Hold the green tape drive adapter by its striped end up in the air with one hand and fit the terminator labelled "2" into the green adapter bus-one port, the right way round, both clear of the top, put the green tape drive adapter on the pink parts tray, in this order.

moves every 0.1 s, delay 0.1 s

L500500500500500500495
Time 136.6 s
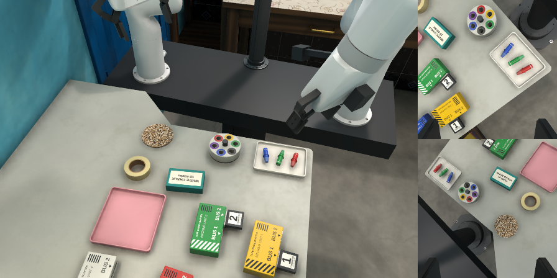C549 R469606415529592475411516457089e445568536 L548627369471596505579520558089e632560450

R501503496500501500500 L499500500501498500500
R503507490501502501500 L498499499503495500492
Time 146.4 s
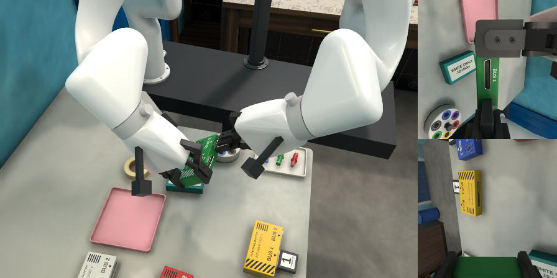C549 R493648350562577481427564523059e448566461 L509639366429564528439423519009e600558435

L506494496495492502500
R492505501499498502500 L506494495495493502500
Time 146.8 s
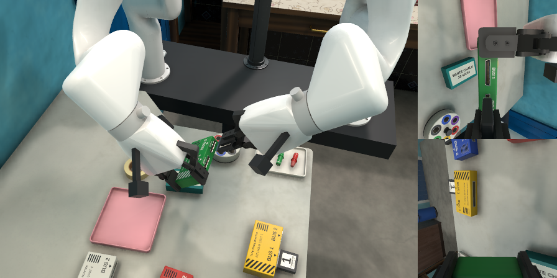C549 R491650350561577482425563521059e447566460 L511637365425564518439423519010e605557438

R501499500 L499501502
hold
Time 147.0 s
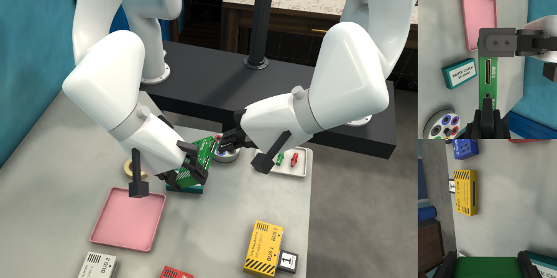C549 R491650350561577482425563520059e447566460 L511638366425564518439423518010e606557438

L500499499
hold
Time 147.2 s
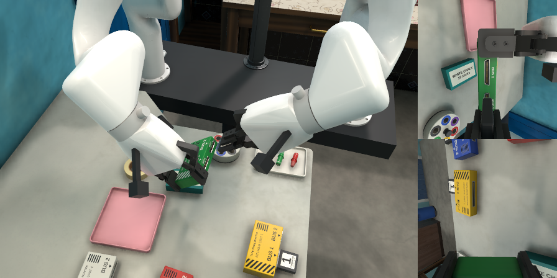C549 R491650350561577482425563521059e447566460 L511638365425564518439423518009e606557438

L500500499
L498500496
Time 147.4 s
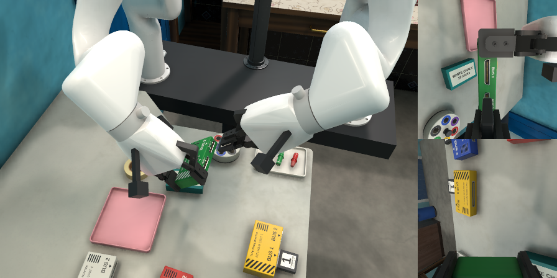C549 R491650350561577482425563521059e447566460 L511637365425564518439423518009e606557438

L497501491500501500500
L495501484501501500500
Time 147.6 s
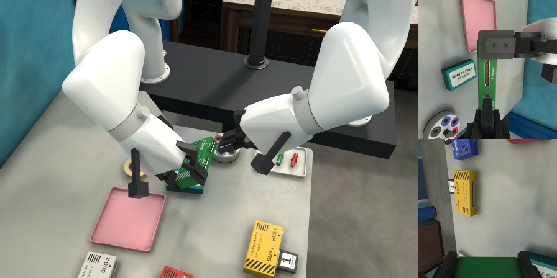C549 R491650350561577482425563521059e447566460 L510638364425564518439423519009e604557438

L494501480501502500500
L492502481501502500500
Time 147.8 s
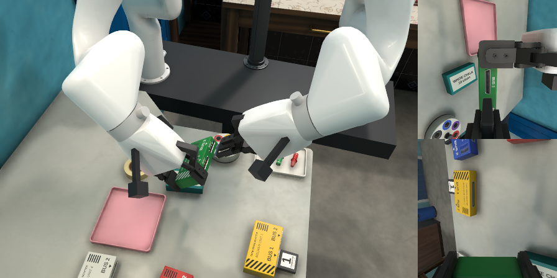C549 R491650350561577482425563521059e447566460 L509638360425564520439423519009e600558435

L492503486501501500500
L493504492
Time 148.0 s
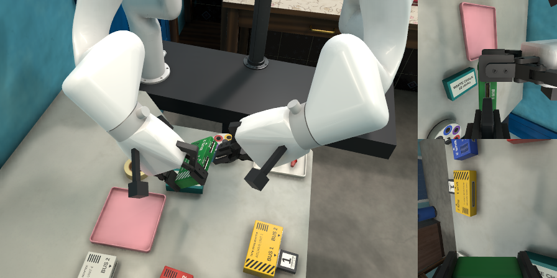C549 R491650350561577482425563521059e447566460 L508638358426564521439423519009e598558434

L494504496
hold
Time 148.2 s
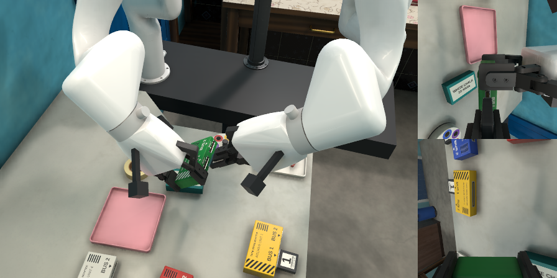C549 R491650350561577482425563521059e447566460 L506639356426563521439423519009e595559432

L497501501
hold
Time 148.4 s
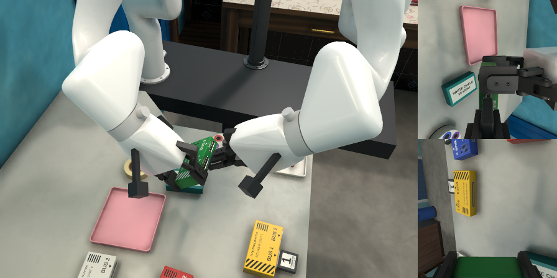C549 R491650350561577482425563521059e447566460 L506639356425563521439423519009e594560432

L500500501
hold
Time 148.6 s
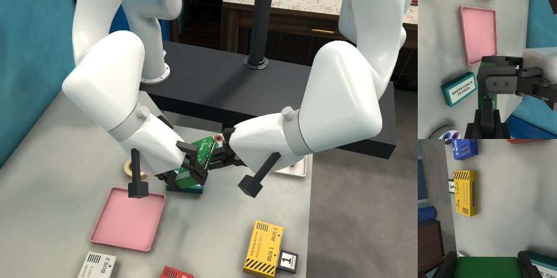C549 R491650350561577482425563521059e447566460 L506640356425563521439423519009e594559432

hold
L499501500
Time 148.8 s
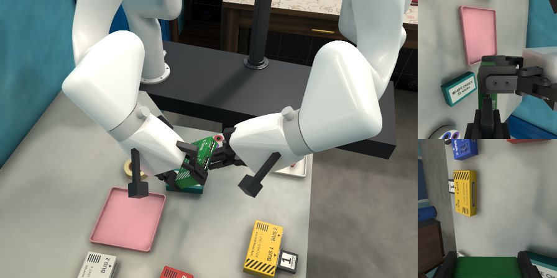C549 R491650350561577482425563521059e447566460 L506640356425563521439423519009e594559432

L497502500
L496503501501501500500
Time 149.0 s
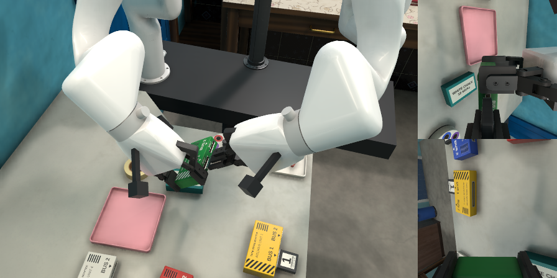C549 R491650350561577482425563521059e447566460 L505640356425563521439423519009e594560431

L497502501
R501498500 L498502501
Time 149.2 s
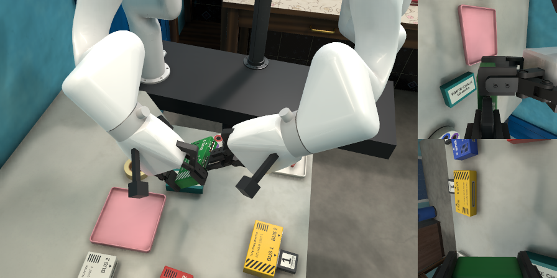C549 R491650350561577482425563521059e447566460 L505640357426563522440423519009e594560431

R503497500500500499500 L498503502
R504496500 L497504503
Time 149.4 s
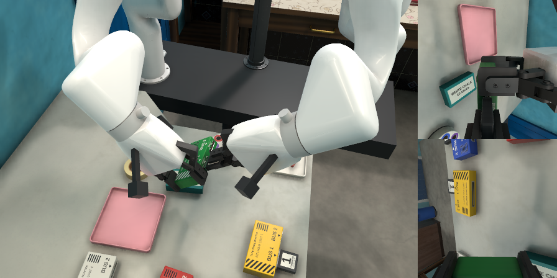C549 R491650350561577482425563521059e447566460 L505640356425563522440422519009e593560431

R506495499 L496505504
hold
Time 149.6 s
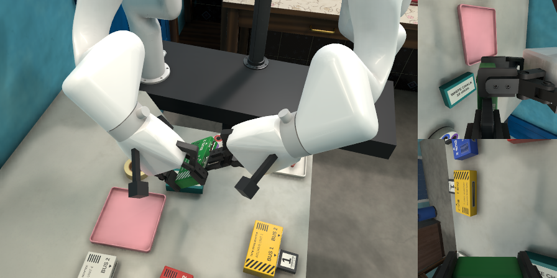C549 R491650350561577482425563521059e447566460 L505641357425563521440422518009e593560431

L496504505
L496504505
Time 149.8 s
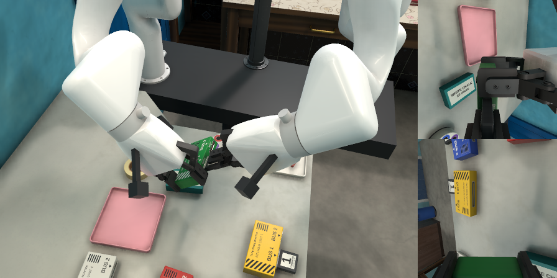C549 R491650350560578482425563520059e447566460 L504641356425563521440422518009e593560431

hold
hold
R507494500 L494505506500500500500
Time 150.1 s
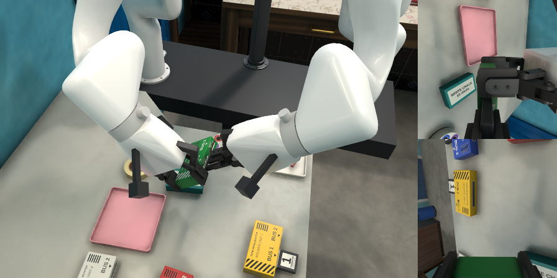C549 R491650350561577482425563520059e447566460 L504641357425563521440422518009e593560431

R508493499500500498500 L493507508
R510492499 L492508509501502499500e492502501
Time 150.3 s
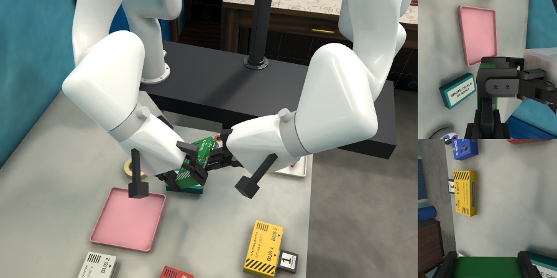C549 R491650350560578482425563520059e447566460 L504641357425563520440422518009e593560431

R511491499 L492508508503504499500
R511491499 L491509509502503499500
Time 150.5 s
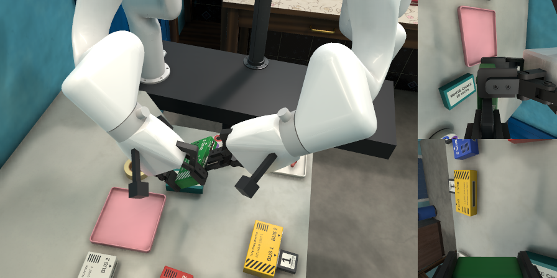C549 R491650350561577482425563520059e447566460 L504641357425563521440422518009e593560432

R511490499500501498500 L491509510500501499500
R512490499
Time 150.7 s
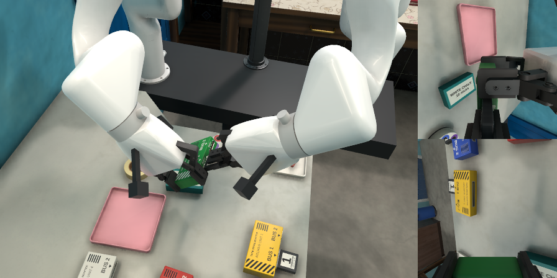C549 R491650350561577482425563520059e447566460 L504641357425563521440422518009e592560432

hold
hold
